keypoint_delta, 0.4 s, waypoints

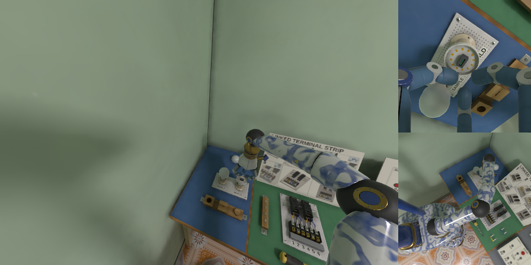R 235 596 431, 0 100 0, -35 0 -94, 18, tips 0 -17 132, 15 9 132, -15 8 132. Base. Camera 724, 0 59 80, 100 0 0

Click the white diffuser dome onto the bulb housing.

R500488500501500504498500496t500500501i499499500m500501500 B500500500
